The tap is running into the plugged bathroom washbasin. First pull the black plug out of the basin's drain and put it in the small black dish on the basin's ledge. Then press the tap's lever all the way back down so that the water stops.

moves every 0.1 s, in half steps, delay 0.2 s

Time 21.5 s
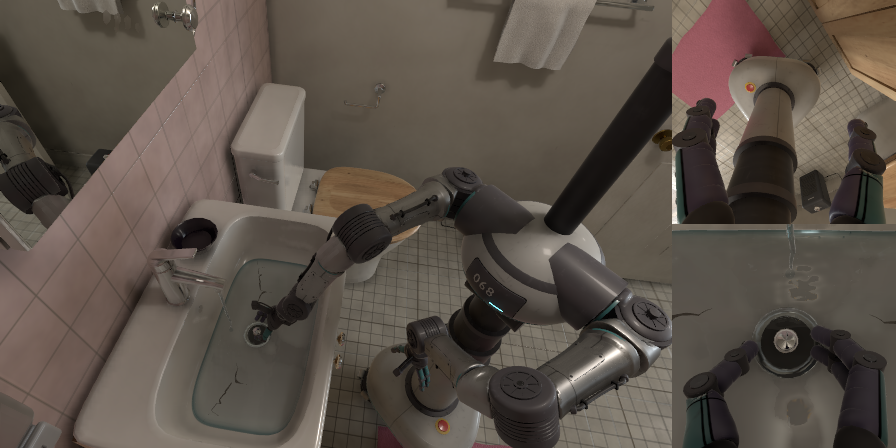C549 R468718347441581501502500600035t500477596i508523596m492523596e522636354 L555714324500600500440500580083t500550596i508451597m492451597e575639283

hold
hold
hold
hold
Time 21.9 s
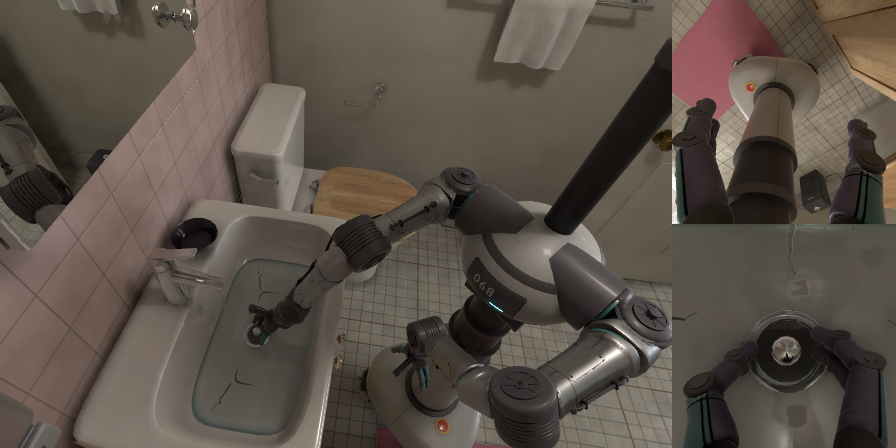C549 R467721347441581501502500600035t500477596i508523596m492523596e522640353 L555714324500600500440500580083t500550596i508451597m492451597e575639283

hold
R504502500t500502500i500498500m500498500
R506504502t500504500i500495500m500495500
Rt500504500
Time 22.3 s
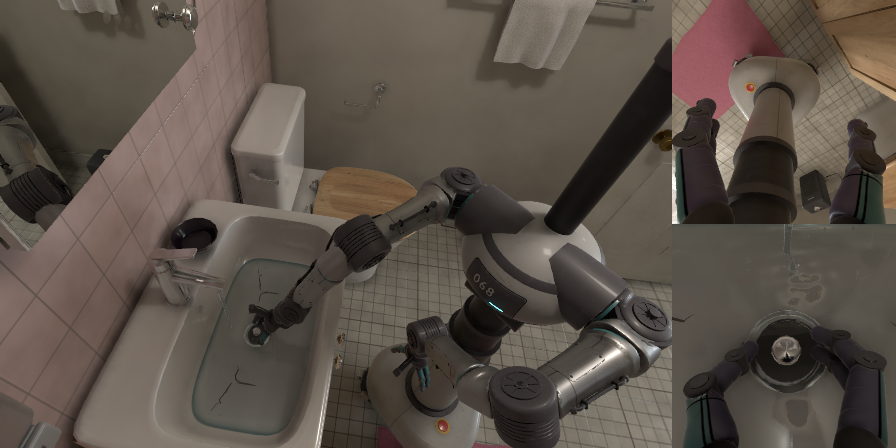C549 R467721347441581501502500600035t500477596i508523596m492523596e522640353 L555714324500600500440500580083t500550596i508451597m492451597e575639283

Rt500505500i500495500m500495500
Rt500504500i500495500m500495500
Rt500504500i500495500m500495500
Rt500504500i500496500m500496500
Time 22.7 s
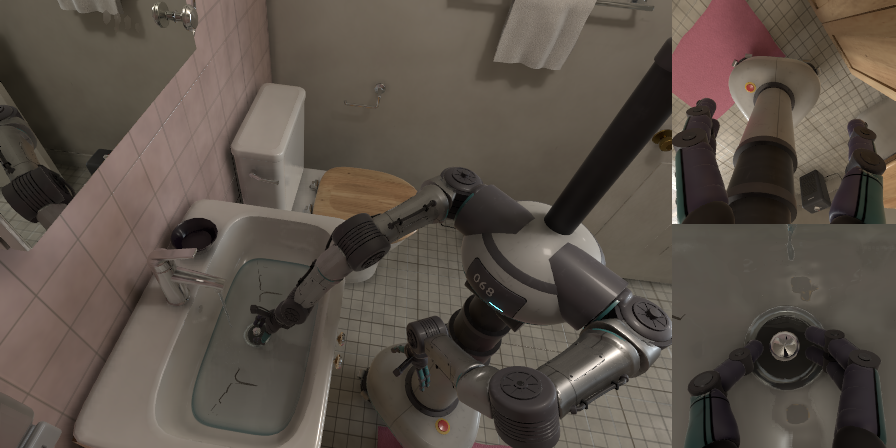C549 R468721347441581501502500600027t500481596i508519597m492519597e522640354 L555714324500600500440500580083t500550596i508451597m492451597e575639283

Rt500504500i500496500m500496500
Rt500504500i500496500m500496500
Rt500499500i500495500m500496500
Rt500499500i500501500m500495500
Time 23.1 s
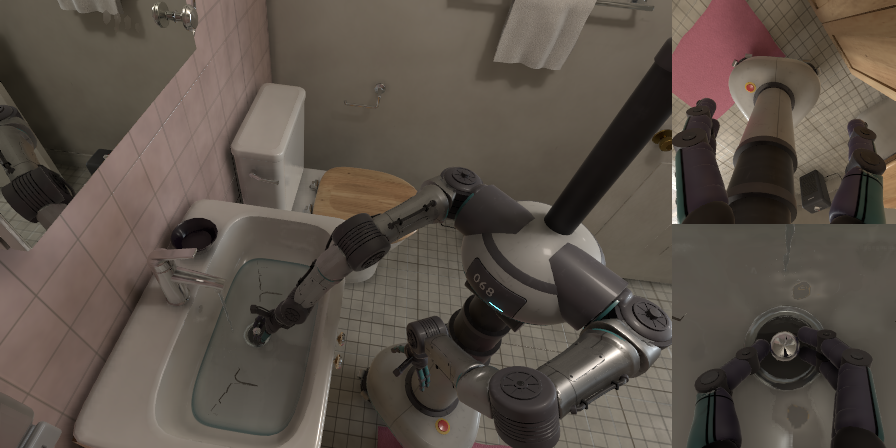C549 R468721347441581501502500600018t500485596i508514597m492514597e522640354 L555714324500600500440500580083t500550596i508451597m492451597e575639283

Rt500507497i500495498m500495498
Rt500520491i500486494m500487494
Rt500528483i500479489m500481489
Rt500522489i500483493m500485493
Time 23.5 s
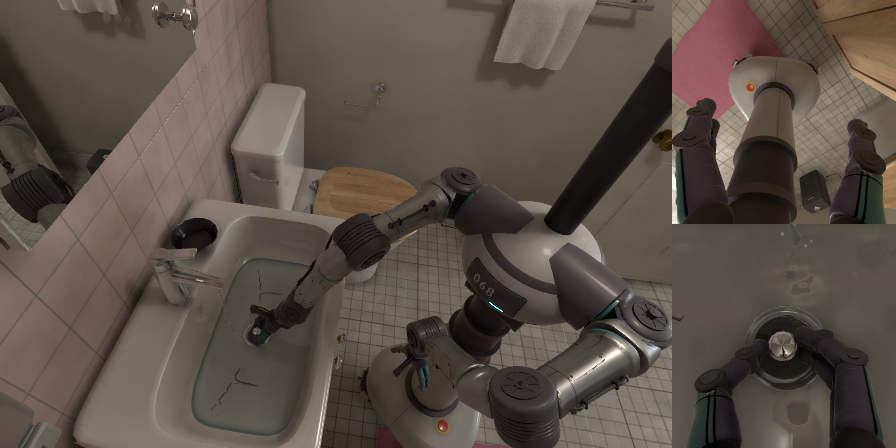C549 R468721347441581501502500600016t500484596i508513597m492511597e522640354 L555714324500600500440500580083t500550596i508451597m492451597e575639283

Rt500520489
R502492500t500520488i500482492
R502484500t500521488m500485493
R500472502t500521487i500481491
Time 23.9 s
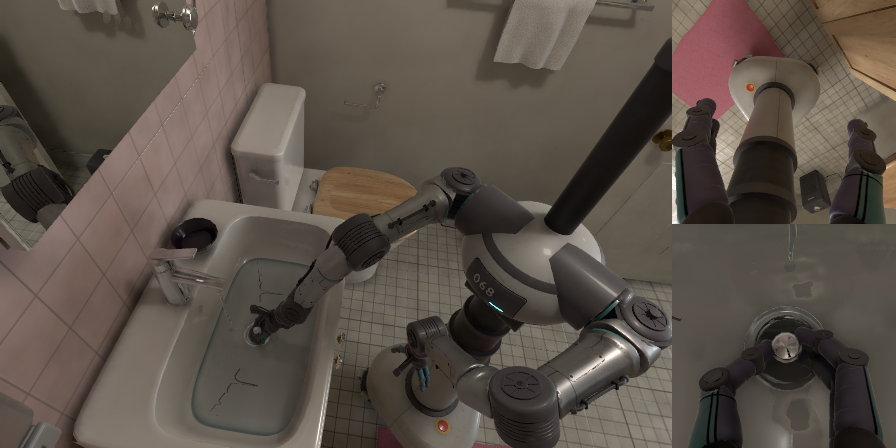C549 R468721347441581501502500600010t500489595i508512596m492509595e522640354 L555714324500600500440500580083t500550596i508451597m492451597e575639283

R500460502t500522487i500480491m500484492
R500454500
R500458500t500523486i500479490
R500474500m500483492
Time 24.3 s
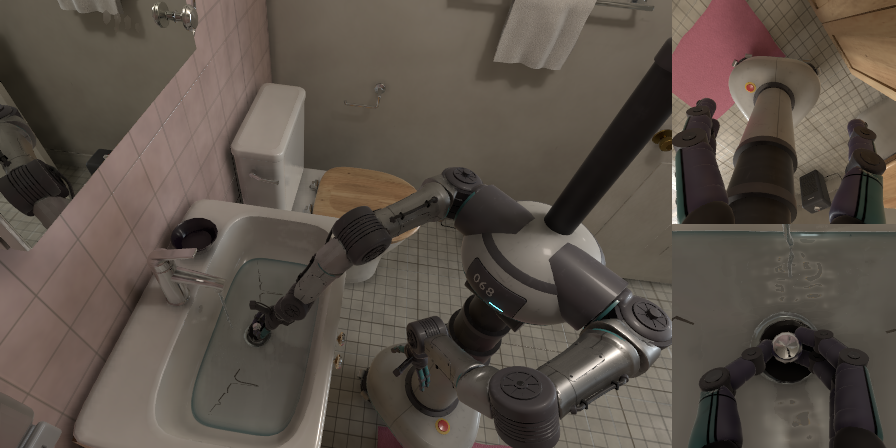C549 R468716347441581501502500600010t500489595i508512596m492509595e522634354 L555714324500600500440500580083t500550596i508451597m492451597e575639283

Rt500523485m500483491
Rt500524484i500478489m500482490
hold
Rm500481490
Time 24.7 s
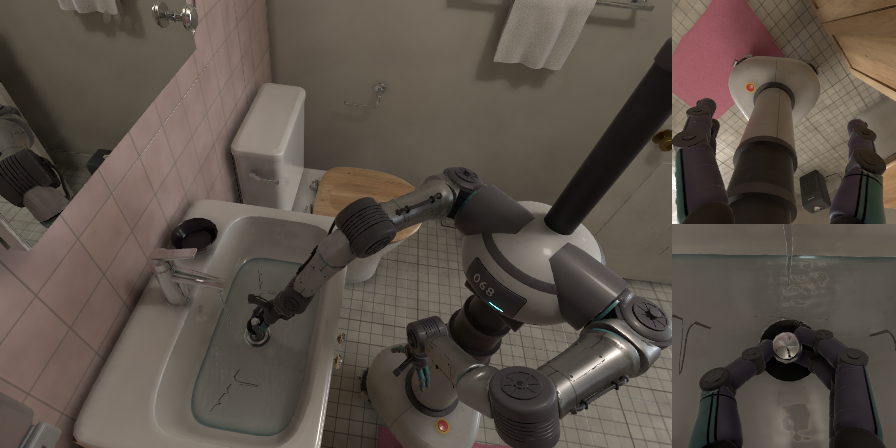C549 R468710347441581501502500600010t500489595i508512596m492509595e523629354 L555714324500600500440500580083t500550596i508451597m492451597e575639283

Rt500525483i500477488
Rm500481489
Rt500526482i500476487m500480489
hold
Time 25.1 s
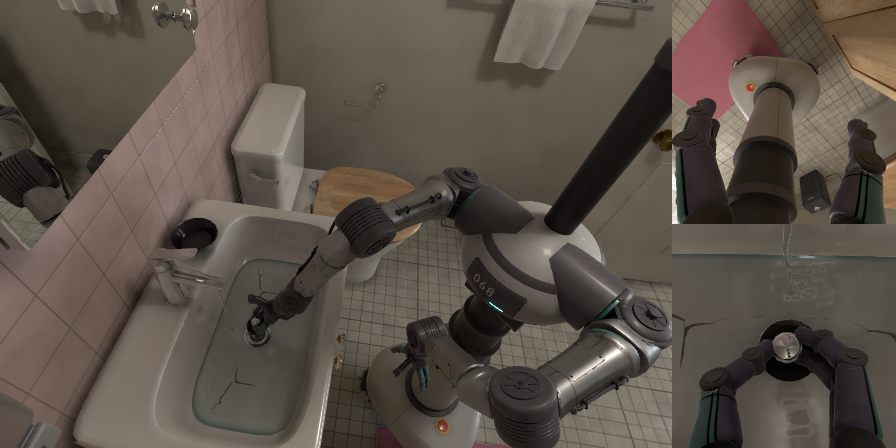C549 R468710347441581501502500600010t500489595i508512596m492509595e523629354 L555714324500600500440500580083t500550596i508451597m492451597e575639283

hold
hold
hold
hold
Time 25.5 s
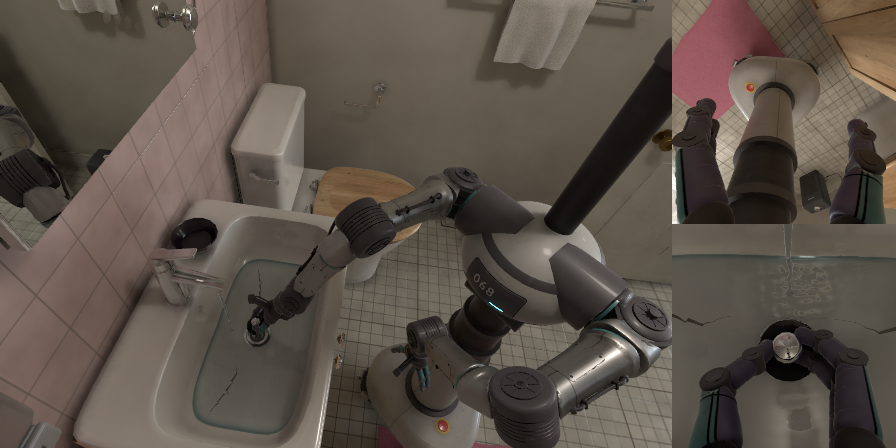C549 R468710347441581501502500600010t500489595i508512596m492509595e523629354 L555714324500600500440500580083t500550596i508451597m492451597e575639283

hold
hold
hold
hold
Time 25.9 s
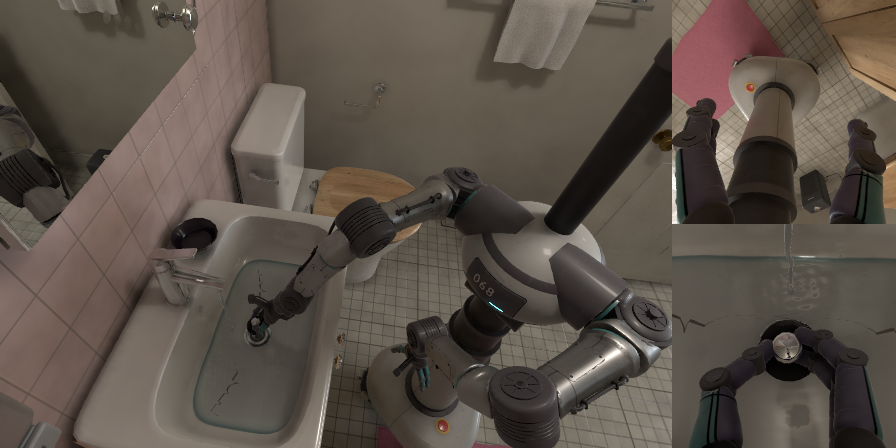C549 R468710347441581501502500600010t500489595i508512596m492509595e523629354 L555714324500600500440500580083t500550596i508451597m492451597e575639283

hold
hold
hold
hold
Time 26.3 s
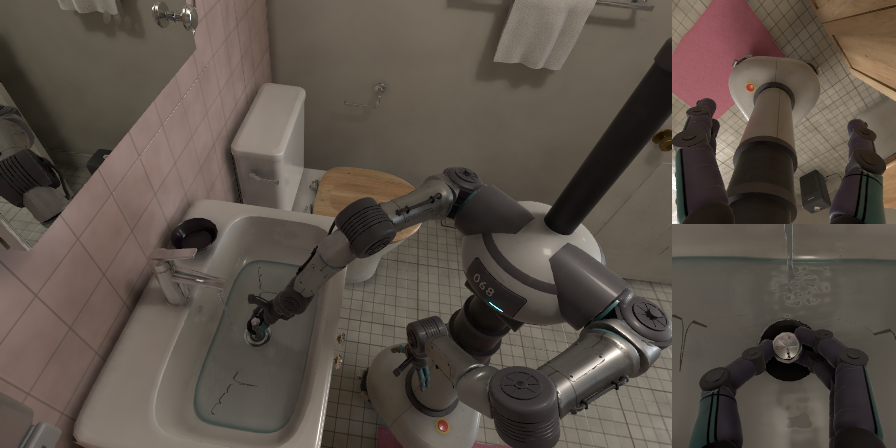C549 R468710347441581501502500600010t500489595i508512596m492509595e523629354 L555714324500600500440500580083t500550596i508451597m492451597e575639283

hold
hold
hold
hold
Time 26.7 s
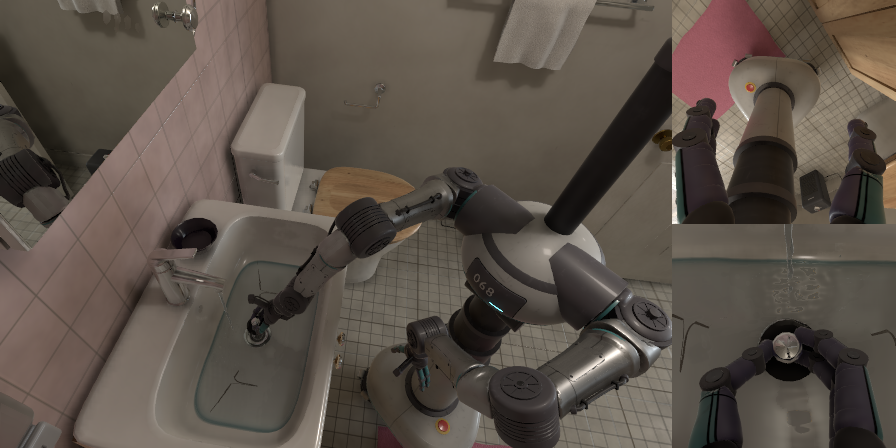C549 R468710347441581501502500600010t500489595i508512596m492509595e523629354 L555714324500600500440500580083t500550596i508451597m492451597e575639283

hold
hold
hold
hold
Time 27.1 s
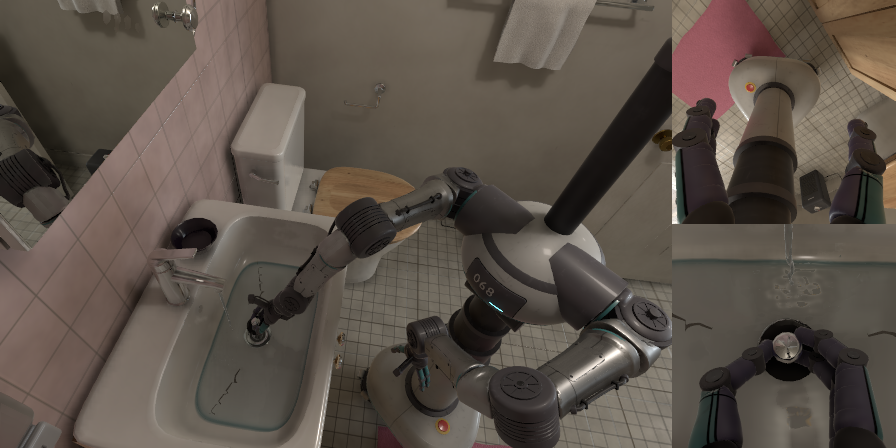C549 R468710347441581501502500600010t500489595i508512596m492509595e523629354 L555714324500600500440500580083t500550596i508451597m492451597e575639283

hold
hold
hold
hold
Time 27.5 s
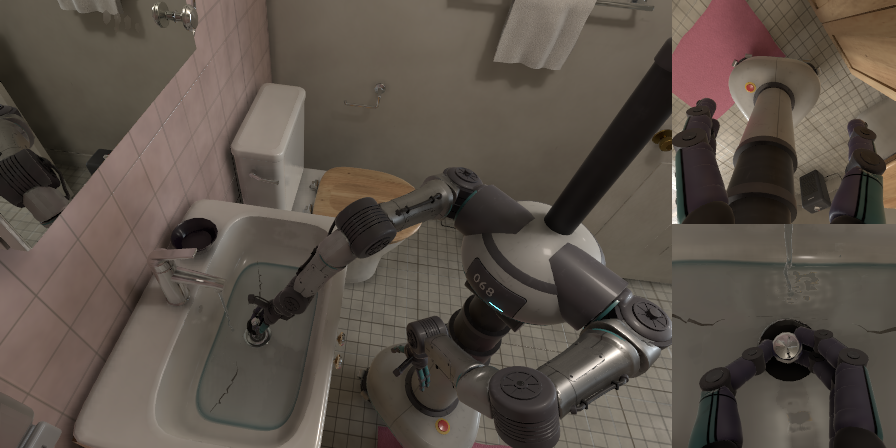C549 R468710347441581501502500600010t500489595i508512596m492509595e523629354 L555714324500600500440500580083t500550596i508451597m492451597e575639283

hold
hold
hold
hold
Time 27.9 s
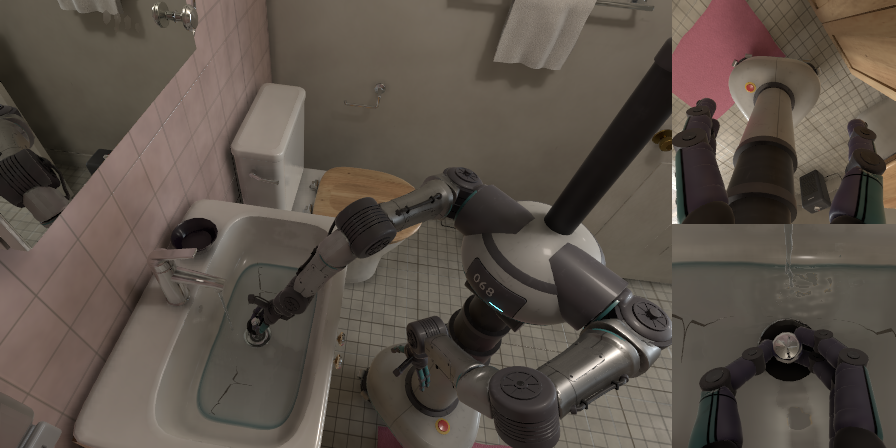C549 R468710347441581501502500600010t500489595i508512596m492509595e523629354 L555714324500600500440500580083t500550596i508451597m492451597e575639283

hold
hold
hold
hold
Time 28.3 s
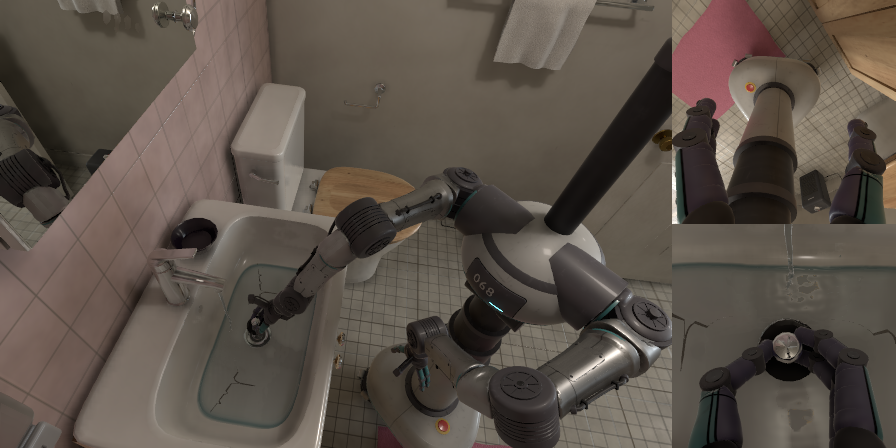C549 R468710347441581501502500600010t500489595i508512596m492509595e523629354 L555714324500600500440500580083t500550596i508451597m492451597e575639283

hold
hold
hold
hold
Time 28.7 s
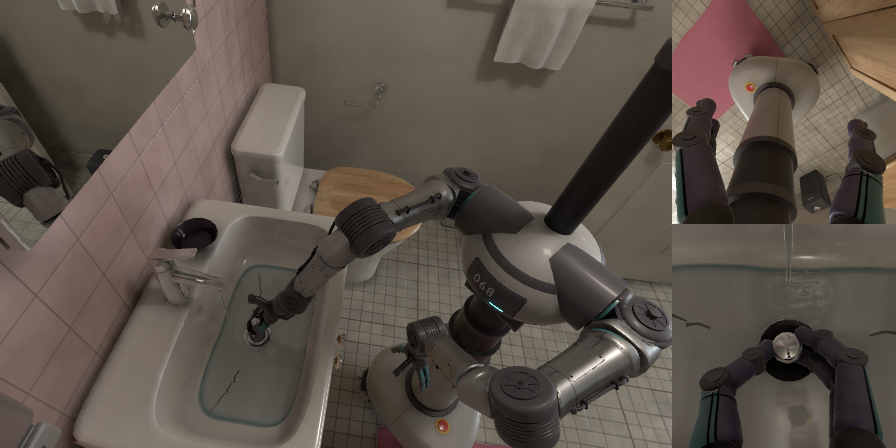C549 R468710347441581501502500600010t500489595i508512596m492509595e523629354 L555714324500600500440500580083t500550596i508451597m492451597e575639283

hold
hold
R497480520500500502500
R493460541
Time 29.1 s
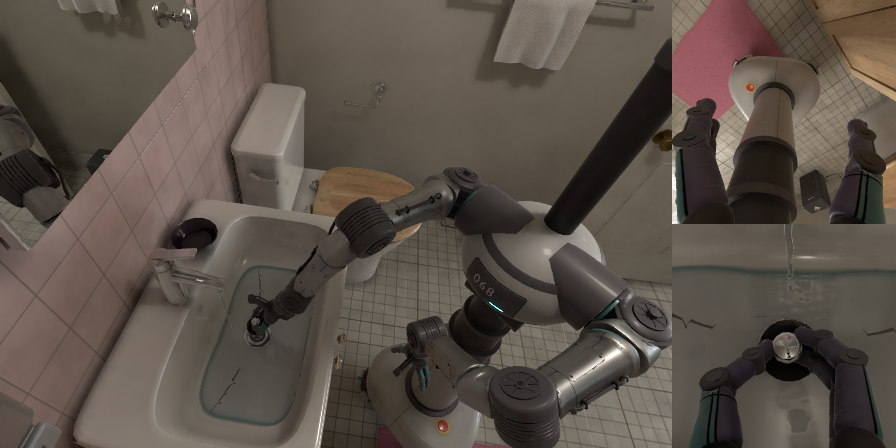C549 R468710347441581501502500600010t500489595i508512596m492509595e523629354 L555714324500600500440500580083t500550596i508451597m492451597e575639283

R490442557500500504500
R487430569500500506500
R481426576498500506500
R475430576498500506500
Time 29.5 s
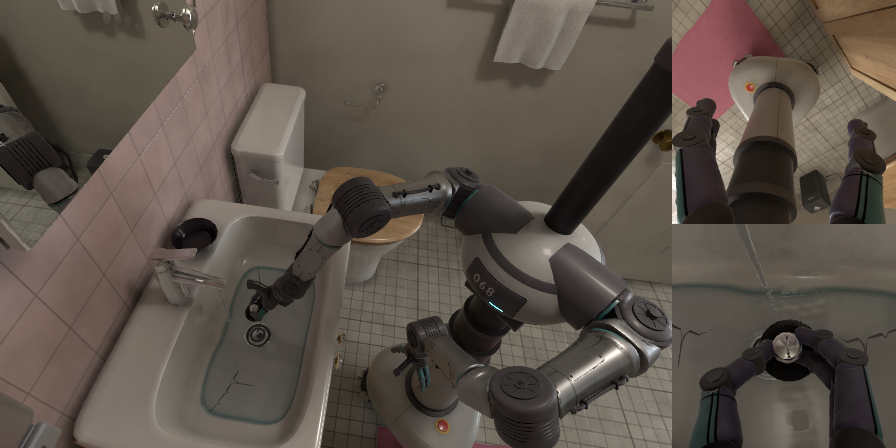C549 R466703355440580502502500600010t500489595i508512596m492509595e520621362 L555714324500600500440500580083t500550596i508451597m492451597e575639283

R465434575501500508500
R457436573501500508500
R449440572500500506500
R443446568500500506500
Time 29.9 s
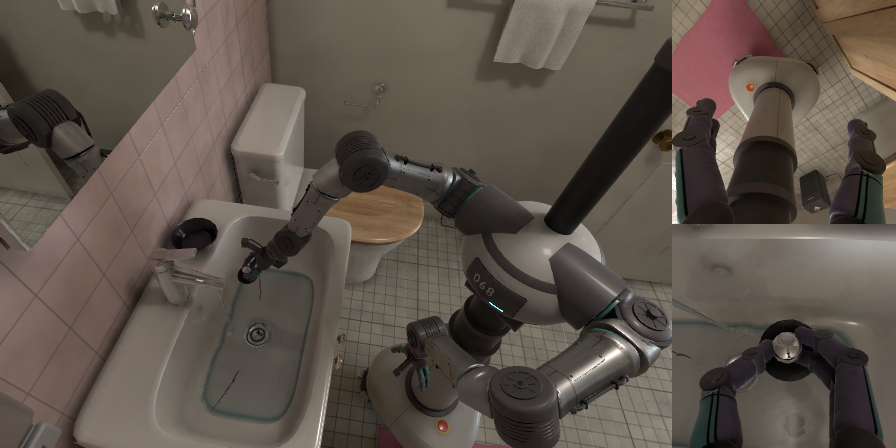C549 R461688371436577501502500600010t500489595i508512596m492509595e520610378 L555714324500600500440500580083t500550596i508451597m492451597e575639283

R426456557500500506500
R415470542500500506500
R419486522
R432496509500500504500
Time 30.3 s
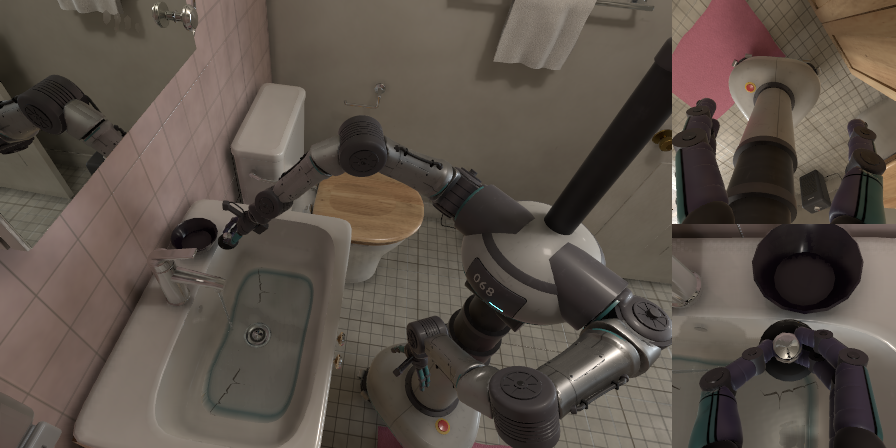C549 R448676385432574501502501600010t500489595i508512596m492509595e520609384 L556714324500600500440500580083t500550596i508451597m492451597e575639283

R448500500
R464500499
R482498499
R494498500
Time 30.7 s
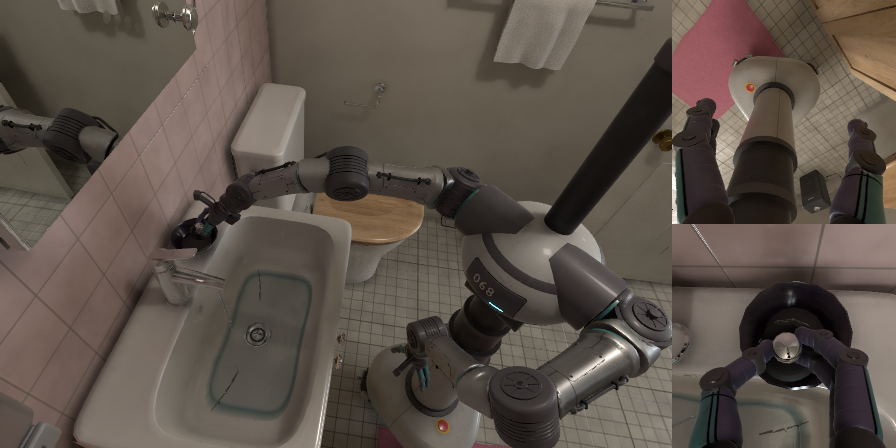C549 R434675388431572501502500600010t500489595i508512596m492509595e514624381 L555714324500600500440500580083t500550596i508451597m492451597e575639283

hold
hold
hold
hold
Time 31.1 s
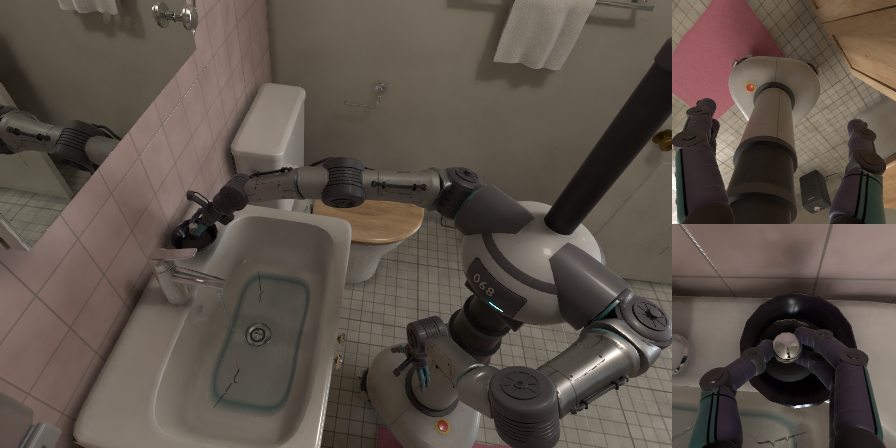C549 R430675388431572501502500600010t500489595i508512596m492509595e513629381 L555714324500600500440500580083t500550596i508451597m492451597e575639283

hold
R502508500
R502518502
R502530502
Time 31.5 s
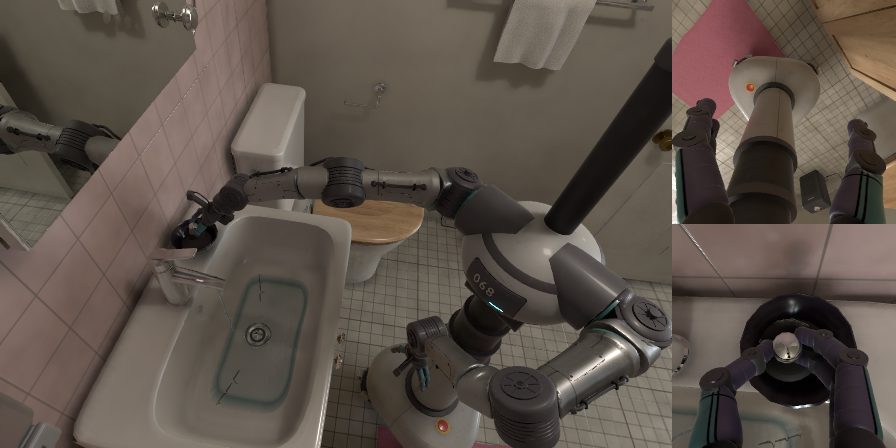C549 R430675388431572501502500600010t500489595i508512596m492509595e513629381 L555714324500600500440500580083t500550596i508451597m492451597e575639283

R502538502t500525483m500479488
R500532502
R500522502
R502516502
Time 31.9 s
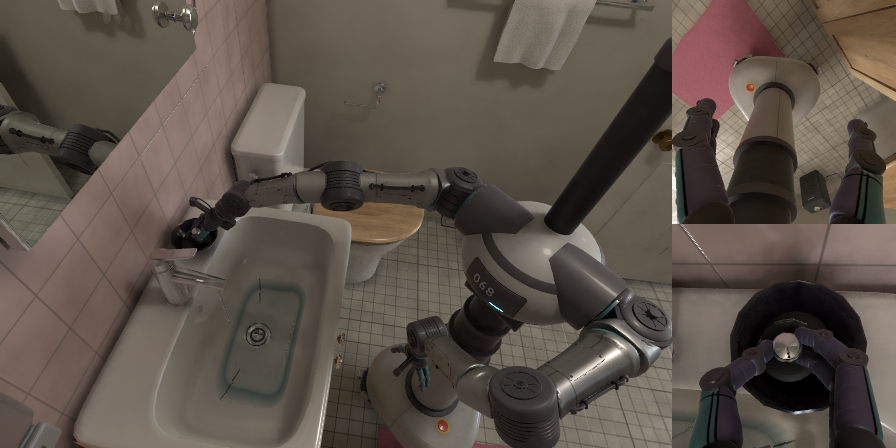C549 R430681388430572501502500600010t500489595i508512596m492509595e513632382 L555714324500600500440500580083t500550596i508451597m492451597e575639283

R502510502
hold
R500500500
hold
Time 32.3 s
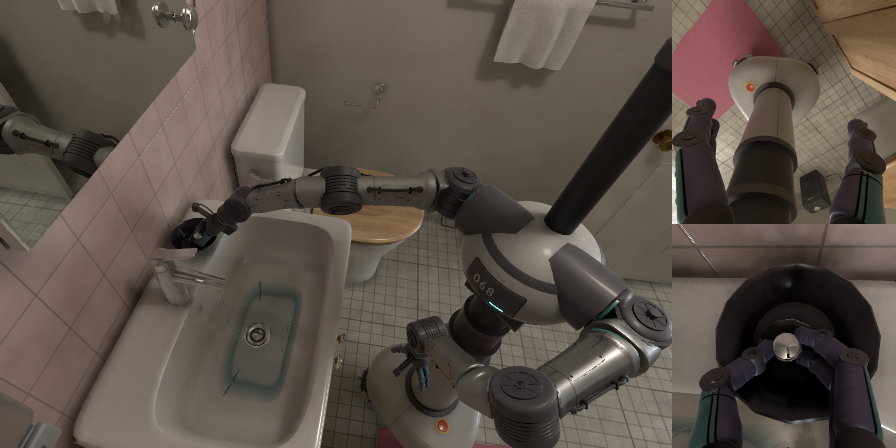C549 R431685389430572501502500600010t500489595i508512596m492508595e513635383 L555714324500600500440500580083t500550596i508451597m492451597e575639283

hold
hold
hold
hold
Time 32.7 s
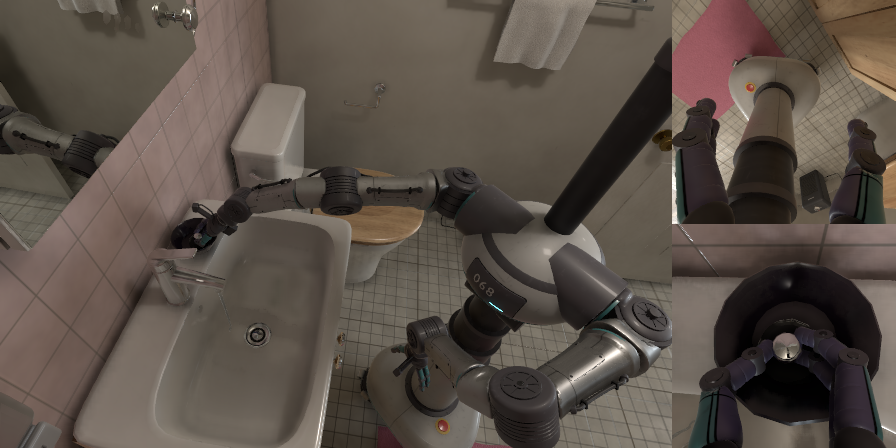C549 R431685389431572501502500600010t500489595i508512596m492508595e513636383 L555714324500600500440500580083t500550596i508451597m492451597e575639283

Rt500524484i500477488m500480488
Rt500513494i500488496m500490496
Rt500499500i500499500m500499500
Ri500501500m500501500
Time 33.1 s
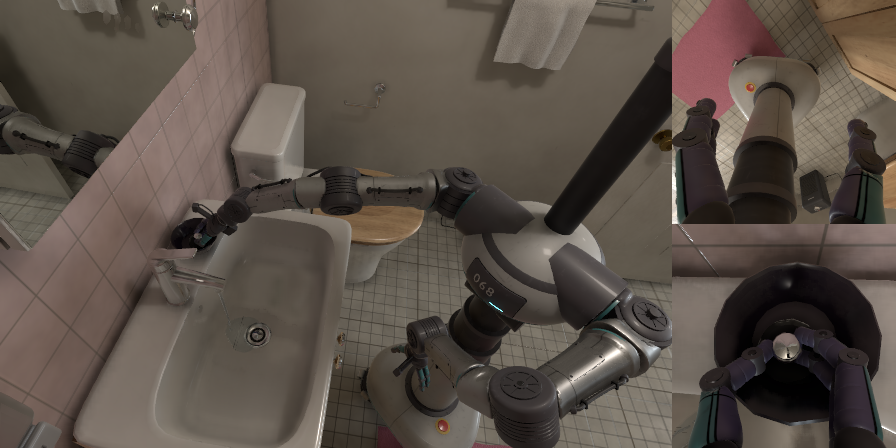C549 R431685389430572501502500600010t500489595i508512596m492508595e513636383 L555714324500600500440500580083t500550596i508451597m492451597e575639283

hold
Rt500501500i500501500m500502500
Rt500500499i500501500m500502500
Rt500495500i500505500m500507501
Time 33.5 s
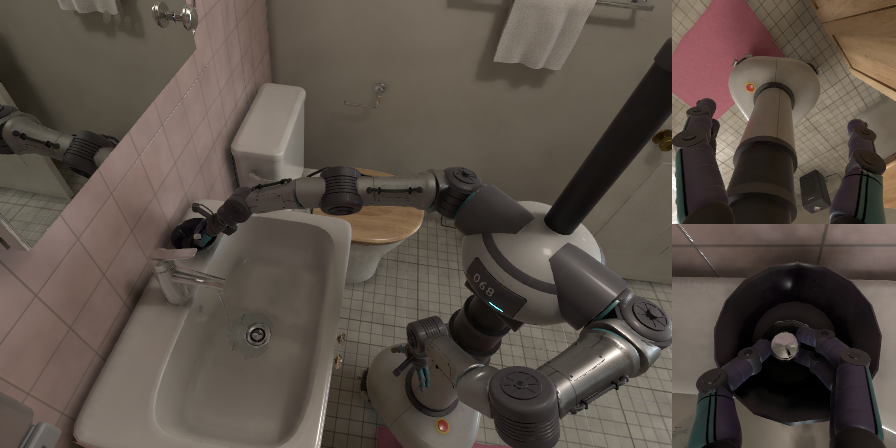C549 R431685389430572501502500600014t500486595i508514597m492510595e513636383 L555714324500600500440500580083t500550596i508451597m492451597e575639283

Rt500491500i500508500m500512501
Ri500508500m500514501
Ri500506499m500513500
Rt500498501i500504499m500510500
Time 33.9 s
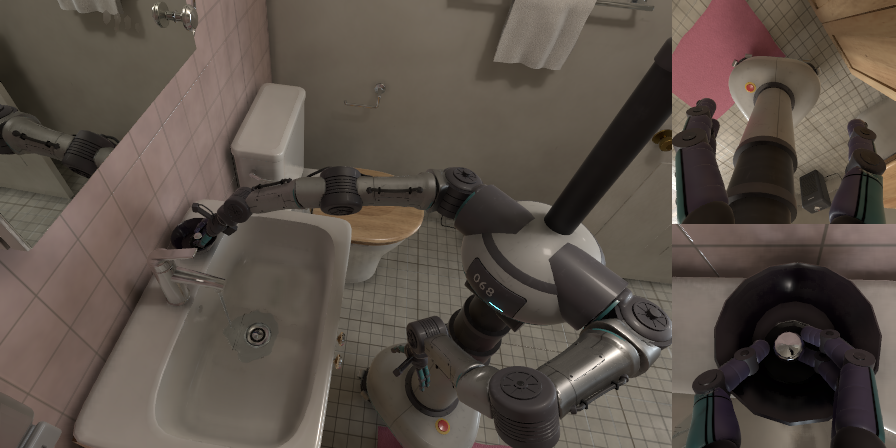C549 R431685389430572501502500600022t500483595i508518597m492514596e513636383 L555714324500600500440500580083t500550596i508451597m492451597e575639283

Ri500501500
R502492500i500499500m500498500
R506482502i500497500m500495500
R510468503
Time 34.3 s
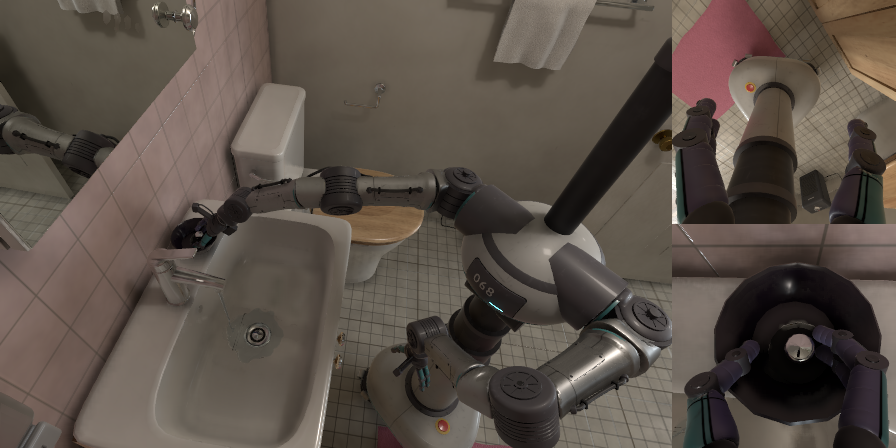C549 R431685389430572501502500600037t500478596i508524596m492527596e513636383 L555714324500600500440500580083t500550596i508451597m492451597e575639283

R514454501
R518434493
R523414480500498500500
R524404468500494500500
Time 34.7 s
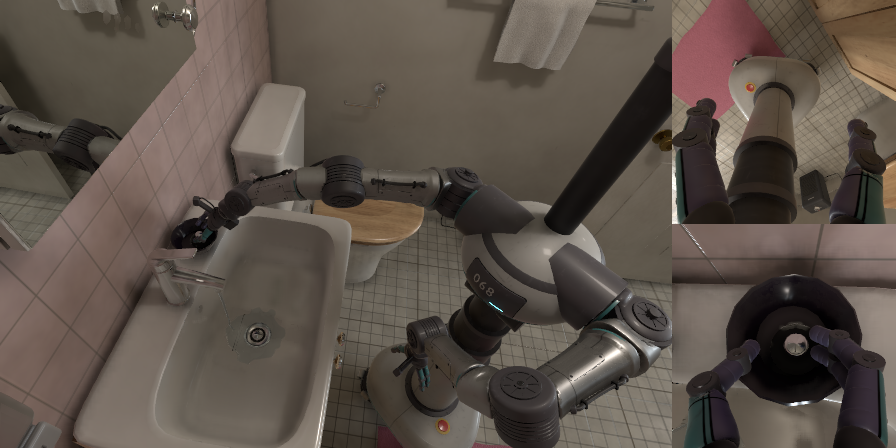C549 R432679389430572501502500600033t500478596i508522596m492523596e514627382 L555714324500600500440500580083t500550596i508451597m492451597e575639283

R523404458500492500500
R521406452500492500500
R520406450500494502500
R520418440500494502500
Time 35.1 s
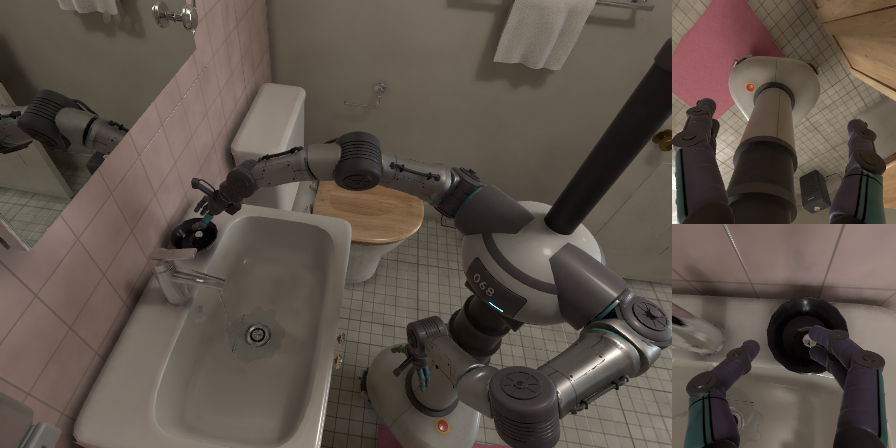C549 R437659383430572499498500600033t500478596i508522596m492522596e519611377 L555714324500600500440500580083t500550596i508451597m492451597e575639283

R515434427500494500500
R508458411500494500500
R501486400500494500500
R497502406
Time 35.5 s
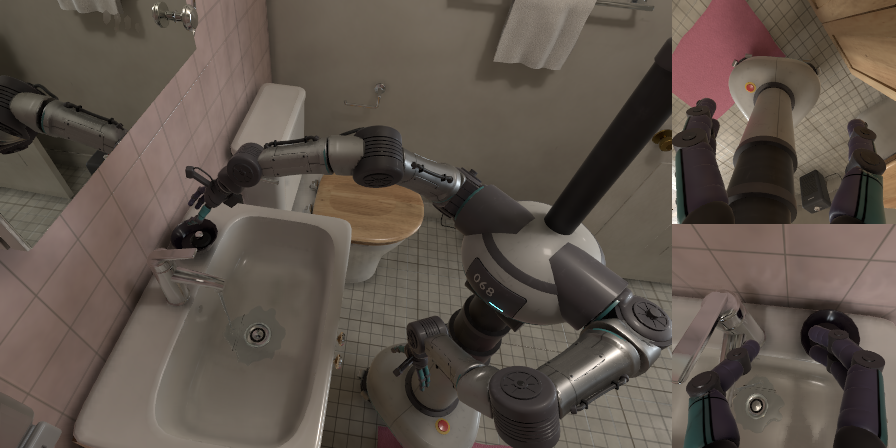C549 R441643372430571496494500600033t500478596i508522596m492522596e526603369 L556714324500600500440500580083t500550596i508451597m492451597e575639283

R499506424500498500500
R498504446
R499502464500498500500
R499502480
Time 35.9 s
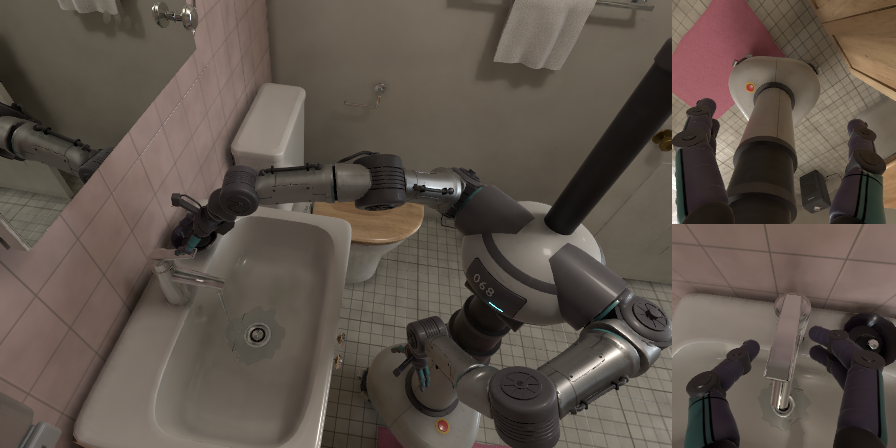C549 R441640352430571494491500600033t500478596i508522596m492522596e526610360 L555714324500600500440500580083t500550596i508451597m492451597e575639283

R499500492
hold
hold
hold
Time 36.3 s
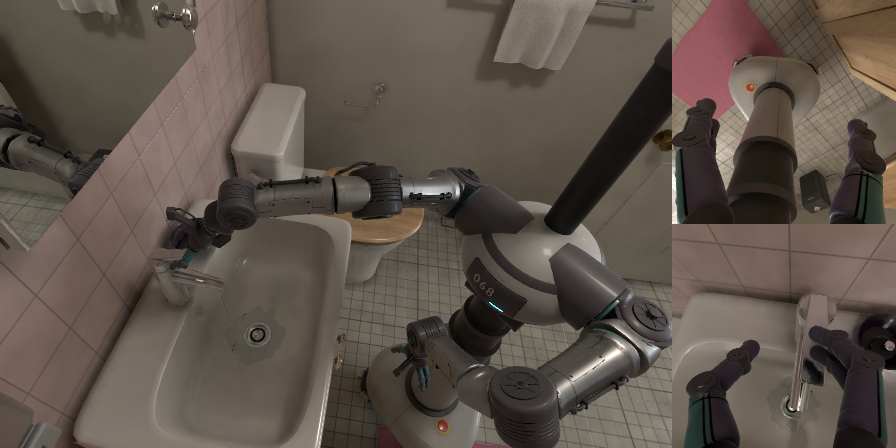C549 R441641345430571493490500600033t500478596i508522596m492522596e525613359 L555714324500600500440500580083t500550596i508451597m492451597e575639283

hold
hold
hold
hold
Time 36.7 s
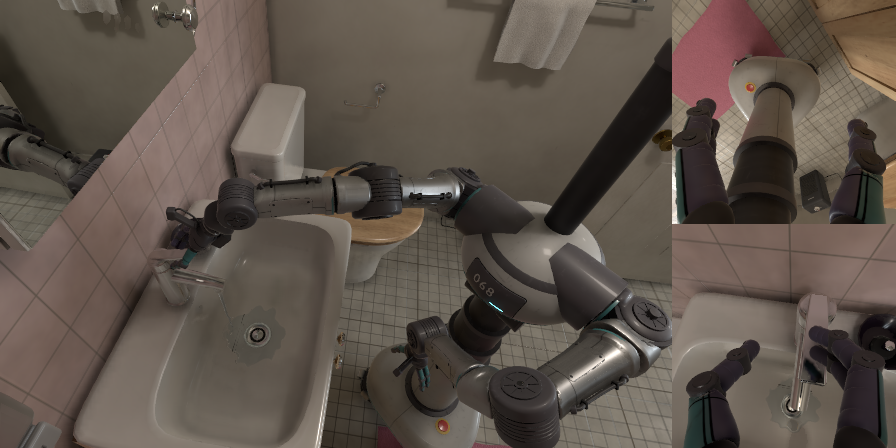C549 R441641345430571493490500599033t500478596i508522596m492522596e525613359 L555714324500600500440500580083t500550596i508451597m492451597e575639283

hold
hold
hold
hold
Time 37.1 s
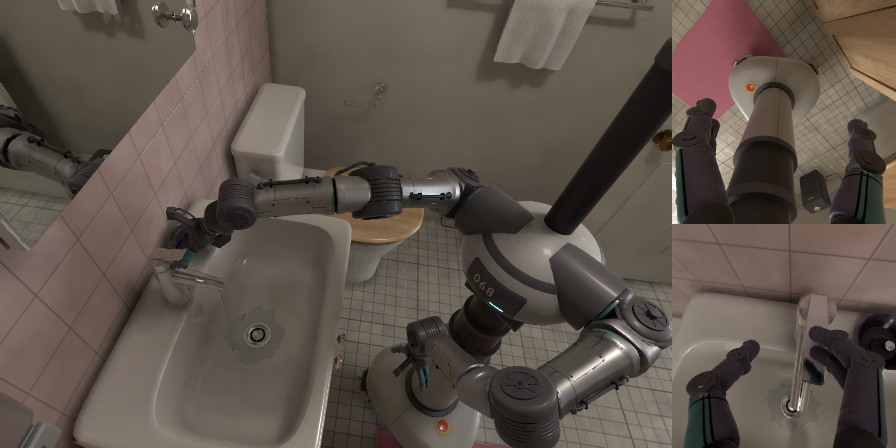C549 R441641345430571493490500599033t500478596i508522596m492522596e525613359 L555714324500600500440500580083t500550596i508451597m492451597e575639283

hold
hold
hold
hold
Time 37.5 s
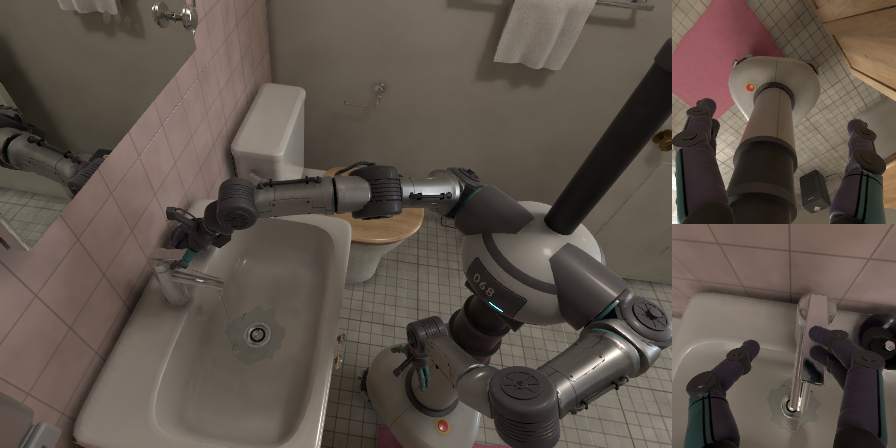C549 R441641345430571493490500599033t500478596i508522596m492522596e525613359 L555714324500600500440500580083t500550596i508451597m492451597e575639283

hold
hold
hold
hold
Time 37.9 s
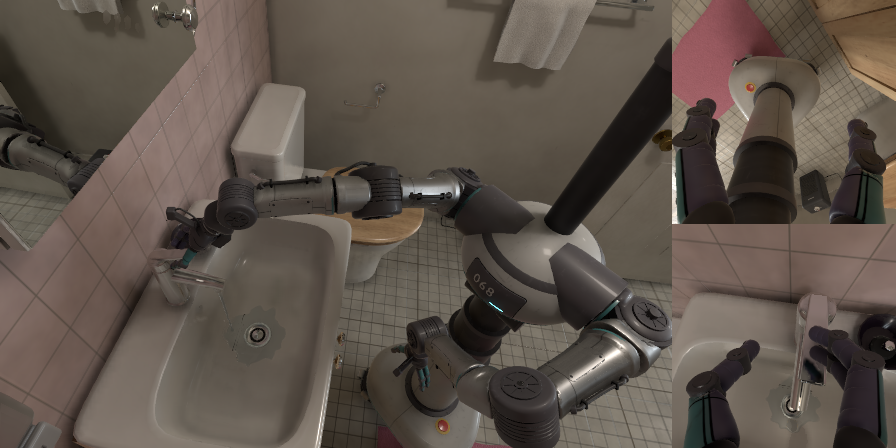C549 R441641345430571493490500599033t500478596i508522596m492522596e525613359 L555714324500600500440500580083t500550596i508451597m492451597e575639283

hold
hold
hold
hold
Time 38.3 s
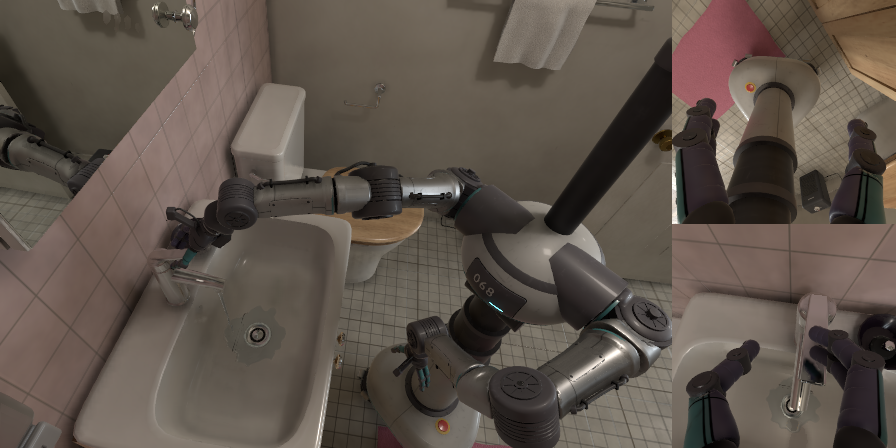C549 R441641345430571493490500599033t500478596i508522596m492522596e525613359 L555714324500600500440500580083t500550596i508451597m492451597e575639283

hold
hold
hold
hold
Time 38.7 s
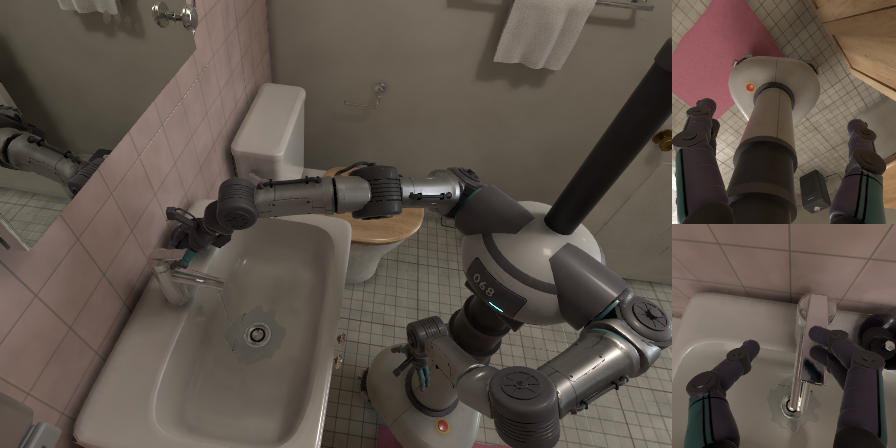C549 R441641345430571493490500599033t500478596i508522596m492522596e525613359 L555714324500600500440500580083t500550596i508451597m492451597e575639283

hold
hold
hold
hold
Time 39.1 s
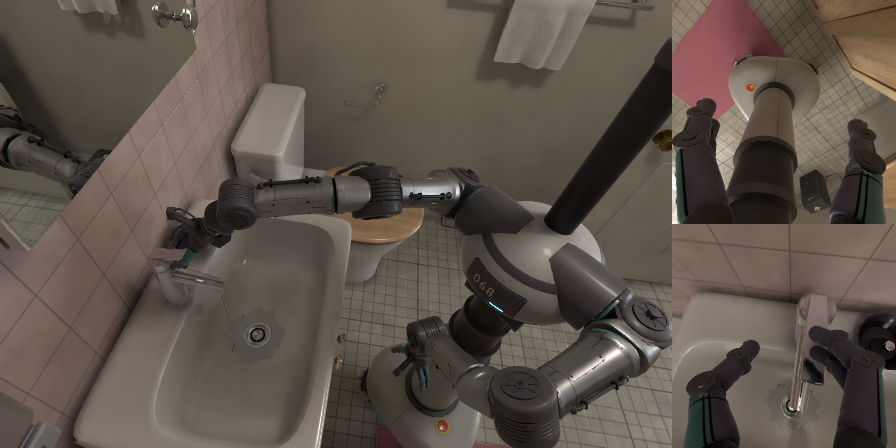C549 R441641345430571493490500599033t500478596i508522596m492522596e525613359 L555714324500600500440500580083t500550596i508451597m492451597e575639283

hold
hold
hold
hold
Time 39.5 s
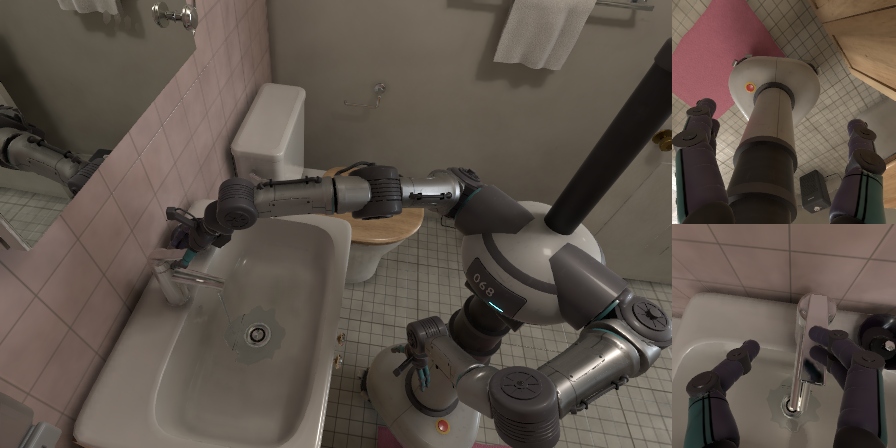C549 R441641345430571493490500599033t500478596i508522596m492522596e525613359 L555714324500600500440500580083t500550596i508451597m492451597e575639283

hold
hold
hold
hold
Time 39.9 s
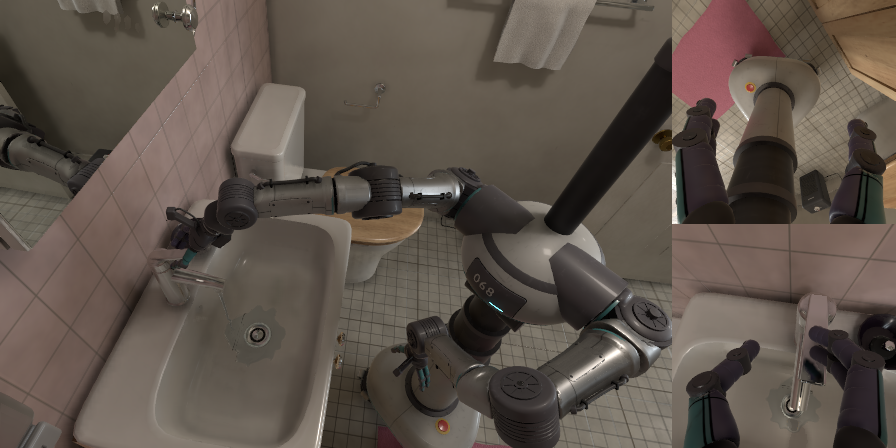C549 R441641345430571493490500599033t500478596i508522596m492522596e525613359 L555714324500600500440500580083t500550596i508451597m492451597e575639283

hold
hold
R502504502
R504510502
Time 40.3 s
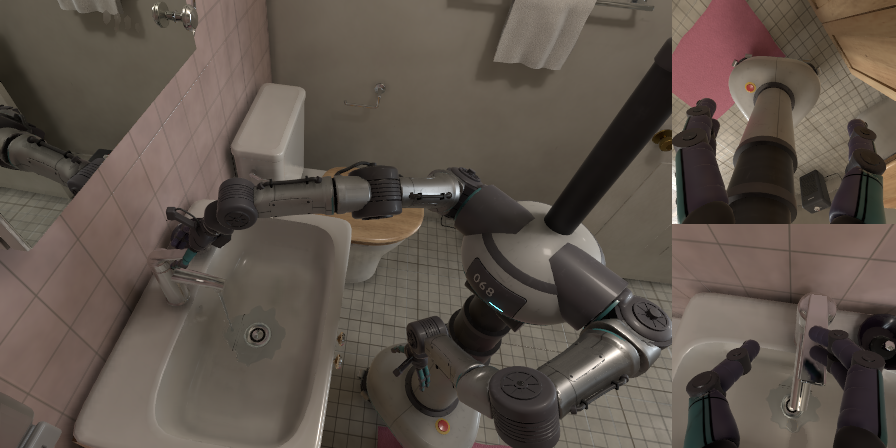C549 R441641345430571493490500599033t500478596i508522596m492522596e525613359 L555714324500600500440500580083t500550596i508451597m492451597e575639283

R506510502
R506510502
R502510502
R500510502
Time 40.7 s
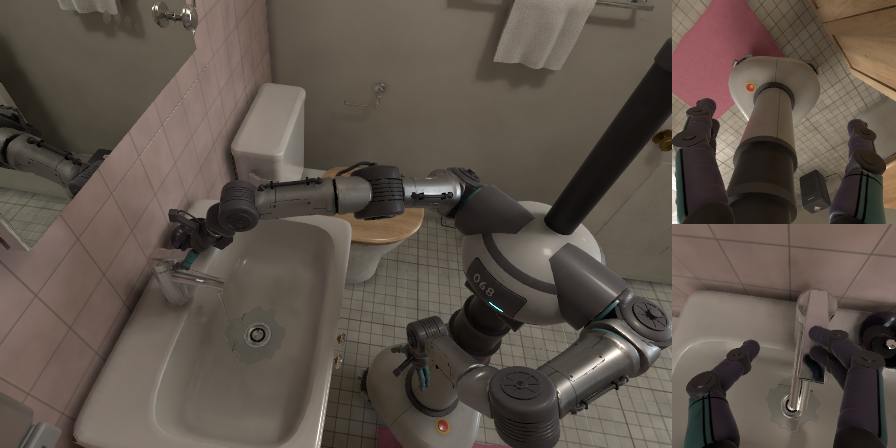C549 R441642345430571493490500599033t500478596i508522596m492522596e526612358 L555714324500600500440500580083t500550596i508451597m492451597e575639283

R500510502
R502510500
R500512500m500500501
R500512500
